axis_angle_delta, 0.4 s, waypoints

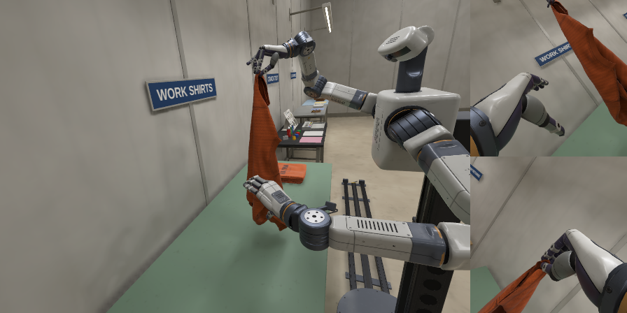R 569 118 822, 53 37 -76, 63 44 64, 0, tips 15 31 123, 21 45 124, 3 43 124, -12 47 121, -28 88 110. L 488 421 433, 67 -47 -58, -47 33 -82, 96, tips 15 12 123, 21 -106 124, 4 -106 125, -13 -107 122, -28 -104 102. Base. Camera 286 987 795, 42 -85 -33, -91 -40 -11

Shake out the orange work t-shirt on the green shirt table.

right position: 0.0 0.0 0.0; thumb: 0.4 2.7 -1.1; index: -0.2 -1.5 -0.8; middle: 0.1 -0.5 -0.3; ring: 0.0 0.0 0.0; little: 0.0 0.1 0.0
left position: 0.0 0.0 0.0
